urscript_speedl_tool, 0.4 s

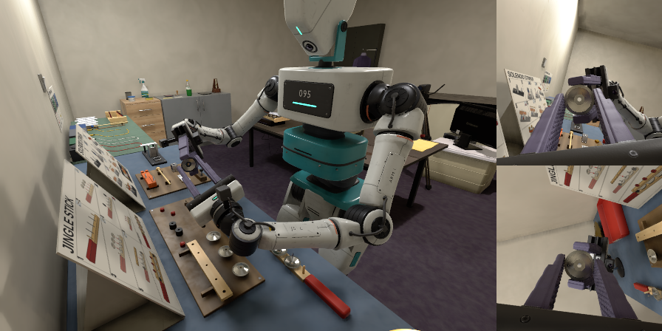R -166 257 604, 23 12 -97, 32 93 19, 43. L -161 260 594, -58 -30 76, 80 -38 46, 43. Base. Camera 1283, -1 40 92, 100 1 0

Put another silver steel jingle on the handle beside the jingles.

speedl(in_tool([0.000, 0.000, 0.000, 0.00, 0.00, 0.00]), a=5) # right
rq_move(139) # right
speedl(in_tool([0.000, 0.000, 0.000, 0.00, 0.00, 0.00]), a=5) # left
rq_move(188) # left
set_base([0.000, 0.000, 0.000])
